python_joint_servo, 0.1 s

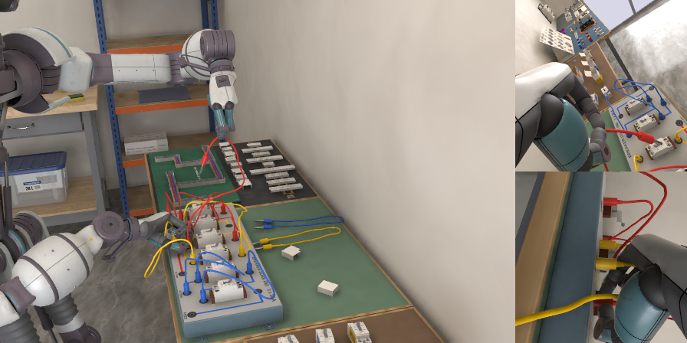R joints 18 30 -62 123 -17 -34 -21, 462 120 58, 87 12 -47, -3 98 19, 0, tips 20 44 132, 28 69 135, 9 56 79. L joints 78 56 -58 118 90 -70 -3, 569 135 375, 1 -3 -100, -47 88 -3, 0, tips 24 -48 134, 28 -65 136, 9 -56 79. Torso joints 568. Base. Camera 1005 -1167 843, -24 89 -38, 97 24 -4
right.servo_j([0.316, 0.529, -1.074, 2.153, -0.292, -0.590, -0.363])
right.gripper.move(0.000)
right.move_thumb(0.020, 0.044, 0.132)
right.move_index(0.028, 0.069, 0.135)
right.move_middle(0.009, 0.056, 0.079)
left.servo_j([1.359, 0.984, -1.017, 2.065, 1.578, -1.224, -0.049])
left.gripper.move(0.000)
left.move_thumb(0.024, -0.048, 0.134)
left.move_index(0.028, -0.065, 0.136)
left.move_middle(0.009, -0.056, 0.079)
torso.move(0.568)
base.move(0.000, 0.000, 0.000)

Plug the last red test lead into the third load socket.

right.servo_j([0.313, 0.527, -1.073, 2.149, -0.305, -0.588, -0.367])
right.move_thumb(0.027, 0.066, 0.121)
right.move_index(0.032, 0.048, 0.122)
left.servo_j([1.362, 0.984, -1.015, 2.066, 1.579, -1.225, -0.048])
left.move_thumb(0.028, -0.072, 0.119)
left.move_index(0.033, -0.044, 0.121)
left.move_middle(0.009, -0.055, 0.079)
